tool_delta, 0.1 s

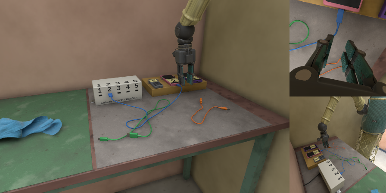R 196 296 829, 9 99 -7, 97 -7 22, 30. Camera 394, -1 42 91, 100 1 0

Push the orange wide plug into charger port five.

R465516505490501521509
